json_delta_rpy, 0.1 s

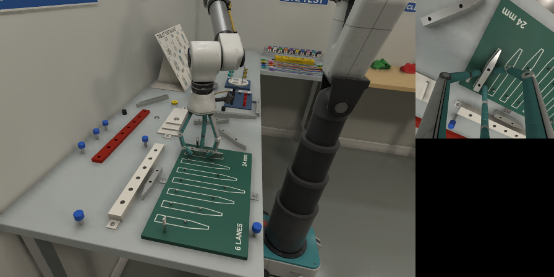R 377 121 30, -2 -4 -100, -3 100 -4, 41, tips 0 -18 199, 27 16 199, -27 16 200. Base. Camera 251 732 473, 14 -83 -54, -98 -21 7

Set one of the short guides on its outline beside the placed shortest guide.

{"arm": {"position": {"x": 0.3, "y": -9.2, "z": 12.3}, "rotation": {"roll": 0.0, "pitch": 0.0, "yaw": 1.0}, "grip": 0.22}}
